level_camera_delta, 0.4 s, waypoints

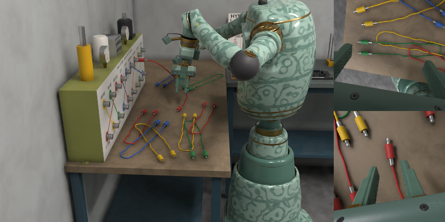R 49 676 1859, -14 90 -41, -94 1 34, 34. L 45 473 1450, -18 98 2, 12 0 99, 110. Base. Camera 1586, -1 39 92, 100 3 0

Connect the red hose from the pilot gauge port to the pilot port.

R487576469500505499500 L500500500
